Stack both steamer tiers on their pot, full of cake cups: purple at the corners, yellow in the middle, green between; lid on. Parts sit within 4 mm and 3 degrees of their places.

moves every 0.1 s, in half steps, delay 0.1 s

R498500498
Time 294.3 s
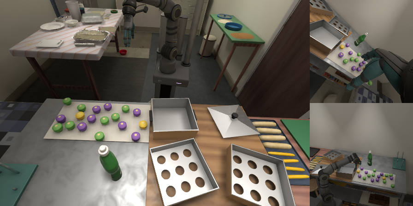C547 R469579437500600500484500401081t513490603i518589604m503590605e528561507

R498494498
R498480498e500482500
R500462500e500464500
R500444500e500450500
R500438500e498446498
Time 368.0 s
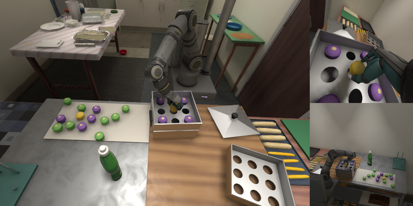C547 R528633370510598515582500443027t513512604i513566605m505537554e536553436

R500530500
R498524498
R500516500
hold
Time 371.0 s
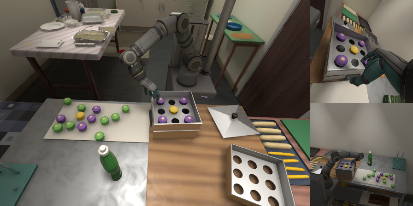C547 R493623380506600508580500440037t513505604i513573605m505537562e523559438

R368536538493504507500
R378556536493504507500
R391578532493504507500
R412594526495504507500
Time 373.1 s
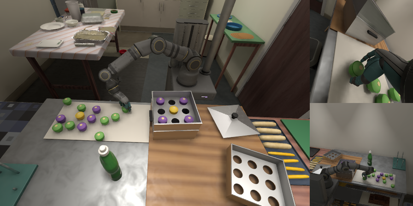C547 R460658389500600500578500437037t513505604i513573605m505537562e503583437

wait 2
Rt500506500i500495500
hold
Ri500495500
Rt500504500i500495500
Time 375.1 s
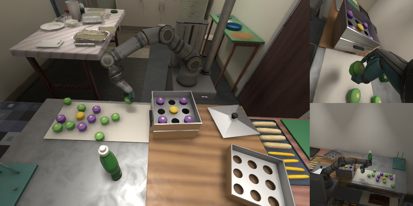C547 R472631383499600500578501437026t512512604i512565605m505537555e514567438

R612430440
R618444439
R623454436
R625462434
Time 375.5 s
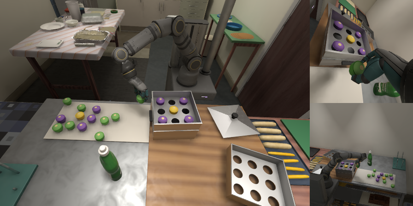C547 R491620373499600501578501437026t512512604i512565605m505537555e526557438

R625468432
R625476432
R625490434e545482498
R625508434
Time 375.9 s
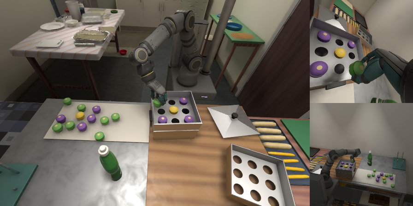C547 R512616362499600501578501437026t512512604i512565605m505537555e536552437

R611534442
R587558454
R556568471
R529562485
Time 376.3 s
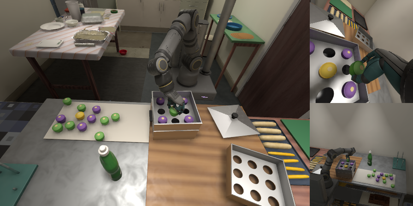C547 R527624354500600501578501437026t512512604i512565605m505537555e538552434

R511546494498500500500
hold
R500512500
hold
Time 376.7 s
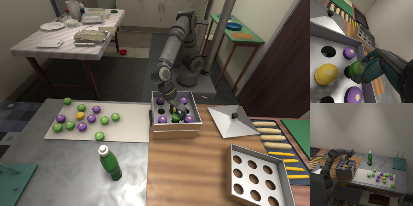C547 R529630354500600500578500437026t512512604i512565605m505537555e537553433

hold
hold
R500512502
R499524504
R499532504
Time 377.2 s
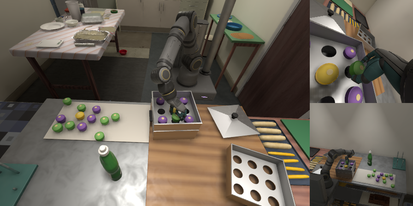C547 R529631354500600500578500437026t512512604i512565605m505537555e536553433

R500532502
R500530500
R500526500
hold
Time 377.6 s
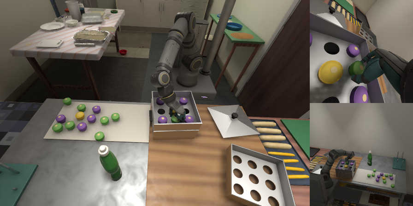C547 R529636354500600500578500437026t512512604i512565605m505537555e534554432

R500508500
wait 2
Rt499505500i501495500
Rt500502500i501498500
Rt500499500i500501500
Ri500501500
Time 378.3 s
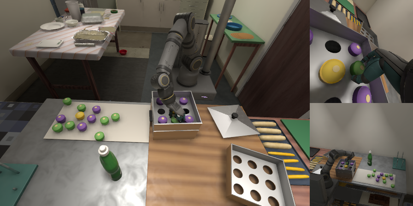C547 R529638354500600500578500437028t512511604i512566605m505537555e534555432

Rt500498500i499502500
Rt501497500i500502500
Rt500494500i500506500m500500501
Rt500495500m500500504
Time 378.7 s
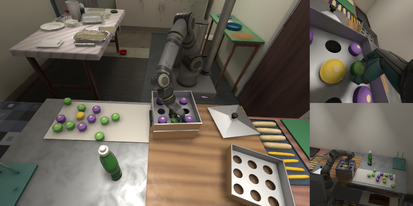C547 R529638354500600500578500437033t512508604i512570605m505537555e534555432

Rt500497500m500500505
Rm500500505
R500496498m500500504
R500482500
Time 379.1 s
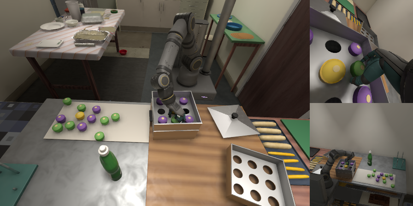C547 R529638354500600500578500437037t512505604i512573605m505536561e534555432

R498462500
R495434503500502500500
R485414506500506500500
R451420512502514498500
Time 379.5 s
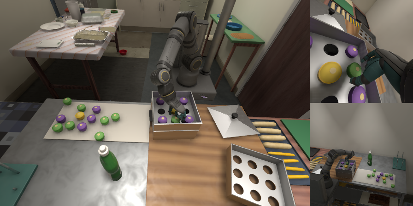C547 R528629355500600500577500436037t512505604i512573605m505536562e538552434

R413442520503522496500
R380472526505530495500
R367492530505534493500
R361506531505538493500
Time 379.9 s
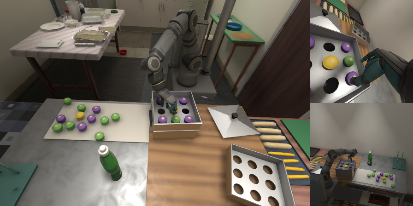C547 R512622358502600502567500425037t512505604i512573605m505536562e535553436

R361514531505542495500
R361520531505544495500
R363524531505546495500
R363528531503546492500
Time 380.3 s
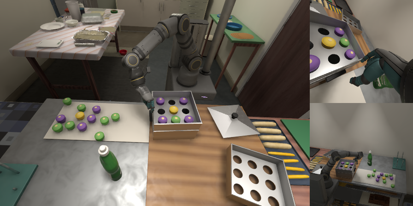C547 R489624364507600504547500412037t512505604i512573605m505536562e526558435

R365534532503546492500
R367540532503544492500
R371548531503542494500
R378562528501540494500
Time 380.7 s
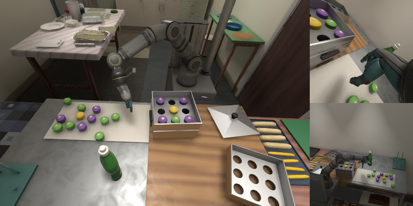C547 R467630369513599503523500403037t512505604i512573605m505536562e515567434

R386574525501538494500
R409584521501532494500
R435586515501526496500
R462574508500518498500
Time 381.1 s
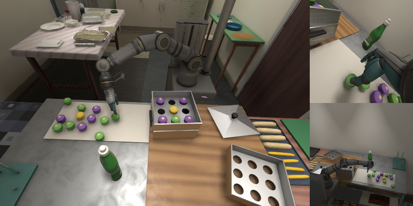C547 R451643373517599501504500400037t512505604i512573605m505536562e506579433

R481556503500512500500
R494534501
R498518500
hold
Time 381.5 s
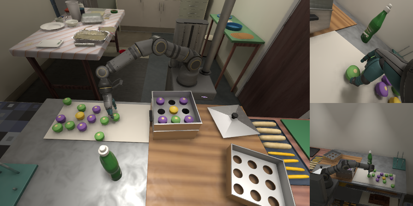C547 R448651373517598500498500400037t512505604i512573605m505536562e504582433

hold
hold
R502512500
R502526500
R502536502
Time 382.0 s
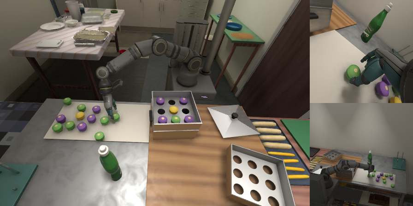C547 R448652373517599500498500400037t512505604i512573605m505536562e504583433

R500538500
R500528500
R500518498
hold
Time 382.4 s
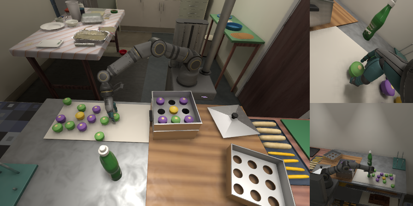C547 R448658373517598500498500400037t512505604i512573605m505536562e503585433

R502504498
hold
hold
hold
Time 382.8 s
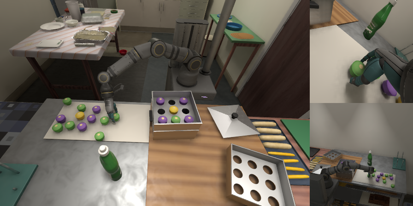C547 R448659373517599500498500400037t512505604i512573605m505536562e503585433

Rt500506500i500495500
hold
Rt500506500i500495500
Rt500505500i500495500
Ri500495500
